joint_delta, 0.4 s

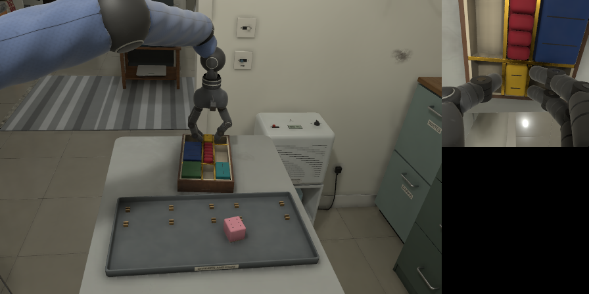R joints 105 -9 -120 58 -70 30 -7, 898 198 62, -1 0 -100, -97 26 1, 36, tips 0 -30 177, 15 28 178, -15 29 178. Torso joints 610. Base. Camera 574 -820 677, 29 80 -53, 95 -31 6

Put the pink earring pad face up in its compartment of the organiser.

R509502505502492505502506t500496500i500504500m500504500 B500500500
